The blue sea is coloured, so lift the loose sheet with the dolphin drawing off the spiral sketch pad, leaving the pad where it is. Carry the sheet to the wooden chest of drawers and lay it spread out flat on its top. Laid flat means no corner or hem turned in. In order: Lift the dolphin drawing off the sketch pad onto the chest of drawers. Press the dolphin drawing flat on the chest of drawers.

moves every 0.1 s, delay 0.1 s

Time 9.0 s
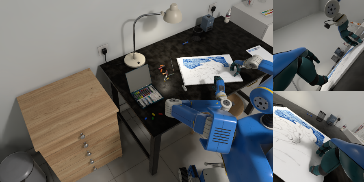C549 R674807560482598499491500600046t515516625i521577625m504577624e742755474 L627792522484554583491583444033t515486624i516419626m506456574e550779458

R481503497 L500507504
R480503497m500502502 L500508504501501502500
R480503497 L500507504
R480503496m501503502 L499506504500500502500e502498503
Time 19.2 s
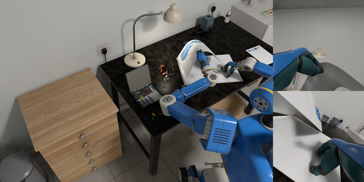C549 R660806556474597499492499600046t515516625i521577625m504576625e738758476 L602749552510522597563574477000t514458625i517448626m506455563e542770458

Rm499509503 L497478508498500501500
L498479507498501501500
Rm499510503 L498477506497502502500e497483504
Rm500510502 L498474504496502504500e494479503
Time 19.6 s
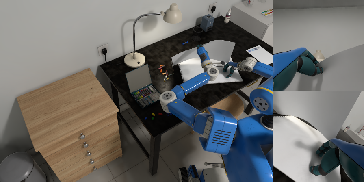C549 R660806556474597499492499600046t515516625i521577625m504577625e738758476 L601740555510524597561575475000t513458624i517448626m506455563e542764460

L499470500495503506500e492474502
L500468493493504509500
R501503500 L500467488491505512500
R502497500 L502469483490505513500
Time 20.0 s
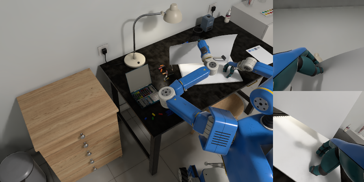C549 R660806556474597499492499600046t515516625i521577625m504577625e738758476 L601729555512531594554578468000t513458624i517448626m506455563e539755460

R505486499 L503469479490504514500
R509473498499500499500 L505471471490504516500e487462492
R514462492500500498500m500496500e504489501 L506471463491503517500e489461490
R522460483501500496500m500492499e520480491 L506471458491502518500e492462491
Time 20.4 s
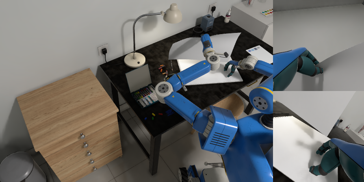C549 R662802556474597498492500600051t515516625i521577625m504586627e739756476 L602719547510546588536581454000t512458624i517448626m506455563e534742458

R529465474501500495500m500492498 L506473458491502518500e495465491
R534468471501500494500 L507476461491502517500e498467492
R534470468500500493500 L506480466492501515500
R535470468500500492500 L504484474494501511500
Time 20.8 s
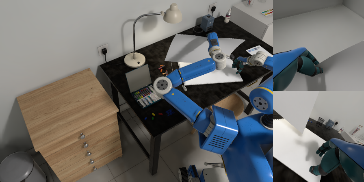C549 R672789548480598499492499600047t515516625i521577625m504578625e749748470 L604709531500557582515581444000t512458624i517448626m506455563e531728454

R535470468500499492500 L502489483496500507500
R535471468500499493500 L501494492t505480492
R534471468500500493500 L501498497499500501500
R532474470499500493500
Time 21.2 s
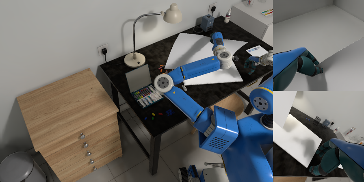C549 R686777536490600500491499600047t515516625i521577625m504578625e760738460 L605705523493561579506579439000t512458624i517448626m506455563e531721453

R526477475500500494500
R520482481500500495500
R513488487
R506493494
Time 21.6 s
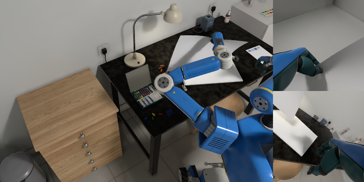C549 R698769526498600501491499600047t515516625i521577625m504578625e767730450 L605705523493562579506579439000t512458624i517448626m506455563e531721453

R502497498499500499500
hold
hold
hold
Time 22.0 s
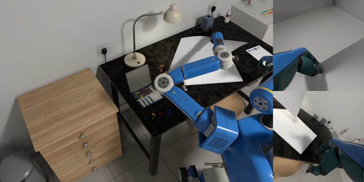C549 R699767524500600500491500600047t515516625i521577625m504578625e767729448 L605705524493562578506579439000t512458624i517448626m506455563e531721453

hold
L499498498
L499498497
hold
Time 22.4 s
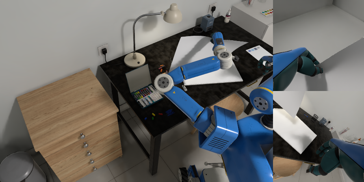C549 R699767524500600500491500600047t515516625i521577625m504578625e767729448 L605705523493562578506579439000t512458624i517448626m506455563e531721453

L500498498
hold
hold
hold
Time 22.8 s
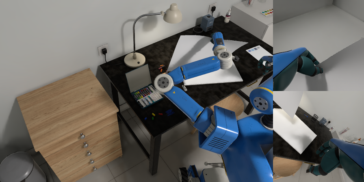C549 R699767524500600500491500600047t515516625i521577625m504578625e767729448 L605705523493562579506579439000t512458624i517448626m506455563e531721453

hold
hold
hold
hold
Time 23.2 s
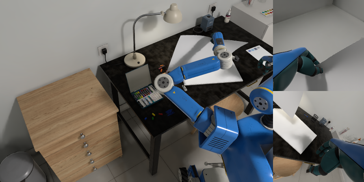C549 R699767524500600500491500600047t515516625i521577625m504578625e767729448 L605705523493562579506579439000t512458624i517448626m506455563e531721453

hold
hold
hold
hold
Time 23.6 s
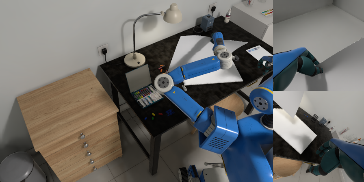C549 R699767524500600500491500600047t515516625i521577625m504578625e767729448 L605705523493562579506579439000t512458624i517448626m506455563e531721453

hold
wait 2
B500501500
B498506501
B496513501
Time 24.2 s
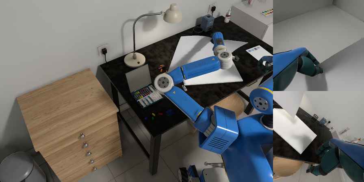C549 R699767524500600500491500600047t515516625i521577625m504578625e767729448 L605705523493562578506579439000t512458624i517448626m506455563e531721453

B493522502
B490530503
R494497497 B488537503
B486543504
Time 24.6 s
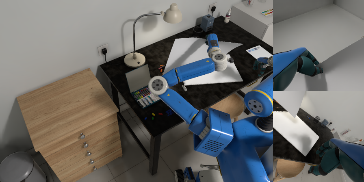C549 R689768521500600500491500600047t515516625i521577625m504578625e758729446 L594705519492562578506579439000t512458624i517448626m506455563e522721448

B484549505
B482555505
B481559506
B479563506
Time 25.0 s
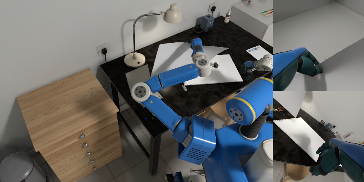C549 R666768512500600500489500599047t515516625i521577625m504578625e738729439 L571705509491562578507579439000t512458624i517448626m506455563e501721438

B478566506
B478568507
B478569507
B477569507
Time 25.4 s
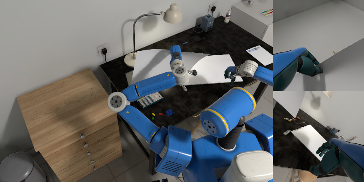C549 R635767501500600500487500599047t515516625i521577625m504578625e710729429 L541705496490562578508579439000t512458624i517448626m506455563e474721424

B478567506
B479565506
B480563506
B481558506
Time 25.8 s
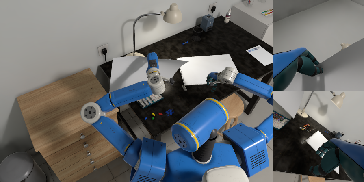C549 R606767488500600500486500599047t515516625i521577625m504578625e681729418 L511705482489562578509579439000t512458624i517448626m506455563e445721409

B482554505
B484549505
B486542504
B488535504
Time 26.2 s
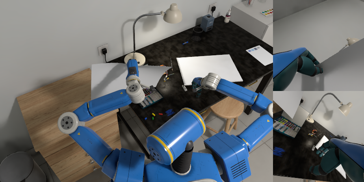C549 R582767479500600500484500599047t515516625i521577625m504578625e658729409 L488705470488562578510579439000t512458624i517448626m506455563e423721396

B491527503
B494520502
B496512501
hold
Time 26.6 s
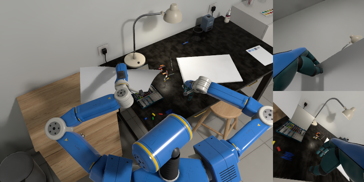C549 R571767474500600500483500599047t515516625i521577625m504578625e646729404 L477705465487562578511579439000t512458624i517448626m506455563e411721389

hold
hold
hold
R499498499
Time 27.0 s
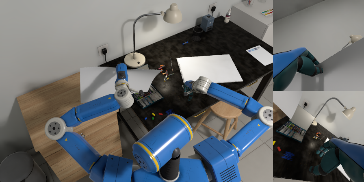C549 R571768474500600500483500599047t515516625i521577625m504578625e645729403 L478705465487562578510579439000t512458624i517448626m506455563e410721389

hold
hold
hold
hold
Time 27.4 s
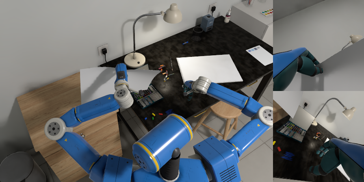C549 R571767474500600500483500599047t515516625i521577625m504578625e645729403 L477705465487562578511579439000t512458624i517448626m506455563e410721388

hold
hold
hold
hold
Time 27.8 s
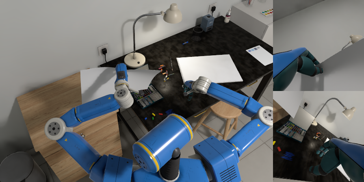C549 R571767474500600500483500599047t515516625i521577625m504578625e645729403 L477705465487562578511579439000t512458624i517448626m506455563e410721388

L492501502502499500500
L482503505503498500500
L469507510505496501500
L459509514508495501500
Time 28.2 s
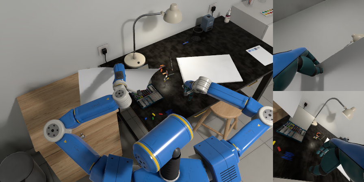C549 R571767474500600500483500599047t515516625i521577625m504578625e645729403 L473706466485560579512580442000t512458624i517448626m506455563e408723387

L450512518509494502500
L447513519510494502500e481516472
L445513520510493502500e483514473
L445513520511493501500e487516478
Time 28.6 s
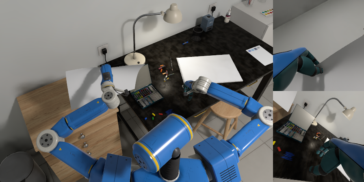C549 R571767474500600500483500599047t515516625i521577625m504578625e645729403 L453710474478549584514587453000t512458624i517448626m506455563e401729377

L446513520511494501500e491517483
L446513520511494501500e493515486
L446513520510493502500
L447513520510493502500
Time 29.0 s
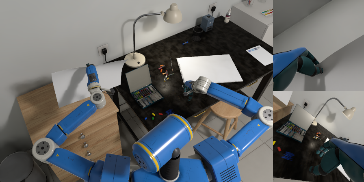C549 R571768474500600500483500599047t515516625i521577625m504578625e645729403 L431715483469536588516593467000t512458624i517448626m506455563e396735369

L446514520510493502500
L446513520511493501500
L446513520511493501500e504518509
L446513521511494501500
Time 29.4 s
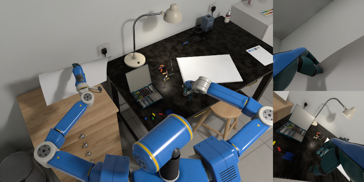C549 R571767474500600500483500599047t515516625i521577625m504578625e645729403 L410721491460524589517597482000t512458624i517448626m506455563e396742368

L446513521510494502500
L447513521510493502500
L447512521510493502500
L447513520511493501500e519516531
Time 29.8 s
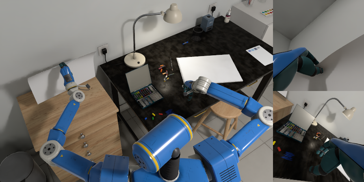C549 R571767474500600500483500599047t515516625i521577625m504578625e645729403 L388726500452511587515599496000t512458624i517449626m506455563e399750373

L452518516510494501500e520512530
L459524510509494501500
L477531498506496501500
L495535488504497501500
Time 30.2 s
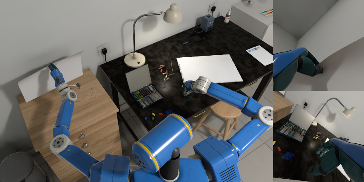C549 R571767474500600500483500599047t515516625i521577625m504578625e645729403 L370734506445499584514599510000t512458624i517449626m506455563e406756384

L507537480501499500500
L512536477499500499500
L513534476497500498500
L515533476496500497500
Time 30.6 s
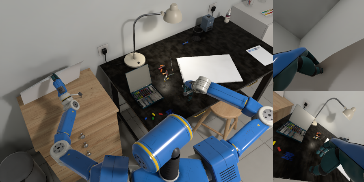C549 R571767474500600500483500599047t515516625i521577625m504578625e645729403 L372749499445499583514598510000t512458624i517449626m506455563e405763380

L515532475495501496500e489506474
L515532474494502496500
L515532474493502495500
L515532475492501495500
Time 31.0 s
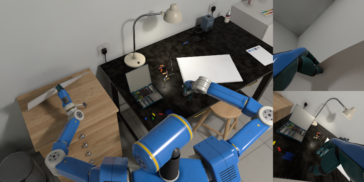C549 R571767474500600500483500599047t515516625i521577625m504578625e645729403 L378763489446508584519598503000t512458624i517449626m506455563e401766369

L515532476491502495500
L515532476491502494500
L514532476490502493500
L513533477490502493500e495499482
